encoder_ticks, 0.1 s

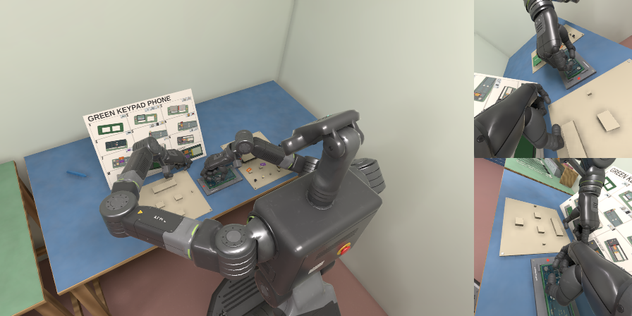R joints 42 16 -48 101 50 -76 5, 434 38 31, -14 9 -99, 59 81 0, 4, tips 17 33 107, 18 61 108, 6 43 74, -10 41 66, -21 39 60. L joints 79 38 -89 73 114 -58 -61, 533 145 32, 0 0 -100, -9 100 0, 29, tips 16 -16 107, 16 -78 108, 6 -44 74, -10 -40 66, -22 -39 60. Torso joints 294. Base. Camera -212 437 1015, 53 -41 -74, -54 -84 9
2529,2232,1502,3192,2613,1178,2106,4,17,33,107,18,61,108,6,43,74,-10,41,66,-21,39,60,2941,2478,1034,2879,3348,1389,1350,29,16,-16,107,16,-78,108,6,-44,74,-10,-40,66,-22,-39,60,294,0,0,2048

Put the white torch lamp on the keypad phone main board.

2473,2294,1525,3305,2527,1159,2226,4,17,32,107,18,60,107,6,43,75,-10,41,65,-21,39,60,2941,2478,1034,2880,3347,1390,1350,30,15,-17,107,16,-77,108,6,-43,74,-10,-40,66,-21,-39,59,294,0,0,2048
